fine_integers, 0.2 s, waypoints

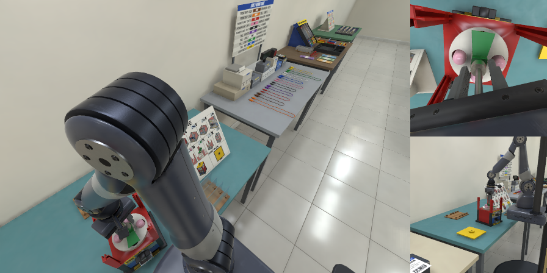R 325 126 945, 0 1 -100, -23 97 1, 34. Base. Camera -5 92 1560, 47 -54 -70, -75 -66 0
32537,12620,94547,-3613,31195,99,3441,0,0,0

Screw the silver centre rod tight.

32530,12691,94545,-3533,31200,104,1742,4,11,1
